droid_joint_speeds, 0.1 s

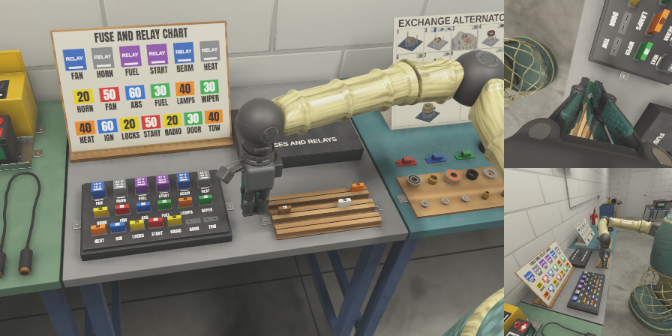R joints 98 35 88 113 98 90 13, 649 -29 900, -1 -1 -100, 90 -43 -1, 8. Torso joints 522. Base. Camera 109 450 1747, 53 -46 -71, -60 -79 6

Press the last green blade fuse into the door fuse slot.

[0.00, -0.47, -0.05, -0.59, 0.00, -0.04, -0.12, 1.00, -0.005, 0.000, 0.000, 0.00]
